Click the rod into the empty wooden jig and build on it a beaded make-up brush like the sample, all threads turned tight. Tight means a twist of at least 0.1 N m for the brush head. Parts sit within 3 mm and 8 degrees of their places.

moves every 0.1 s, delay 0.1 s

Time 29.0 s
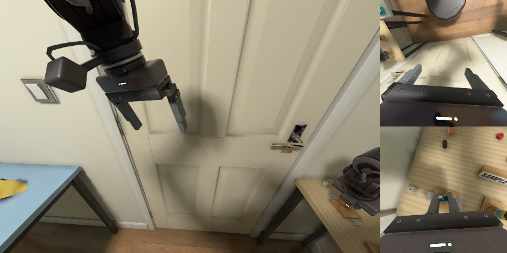C532 R657628314552585513524500403020e626528243 L485538312523596516407517533110e414492247

hold
hold
hold
hold
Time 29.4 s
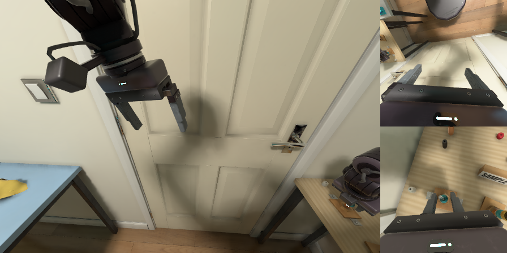C532 R657628314552585512524500403034e626528243 L485538312523596516407517533110e415492247

R500497500
R506490502501500499500
R513481503
R521471502503502500500
R528464498504503502500
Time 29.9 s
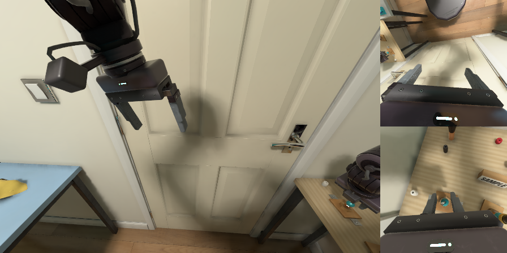C532 R661622316552584513524501403034e624526241 L485538312523596516407517533110e414492247

R532464488505503505500
R532468480505504508500
R529474470505504510500
R525480463505504512500
